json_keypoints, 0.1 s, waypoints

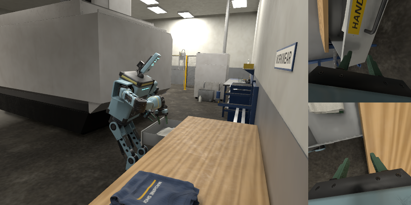R 403 -142 899, 19 0 -98, 98 0 19, 62. L 94 369 753, 80 1 -60, -60 0 -80, 46. Base. Camera 987 -1770 1449, -38 90 -20, 92 39 2
{"right": {"points": [379.7, -142.3, 1017.0, 362.7, -142.4, 891.2, 443.5, -142.3, 907.3]}, "left": {"points": [-2.5, 367.7, 824.5, 74.2, 369.1, 726.5, 113.4, 369.1, 779.2]}, "base": [0.0, 0.0, 0.000]}

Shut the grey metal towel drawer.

{"right": {"points": [380.0, -150.9, 1017.0, 362.9, -151.1, 891.3, 443.7, -151.0, 907.3]}, "left": {"points": [-16.4, 292.9, 775.5, 69.9, 295.4, 686.0, 103.5, 294.9, 742.4]}, "base": [0.1, -0.6, 0.000]}
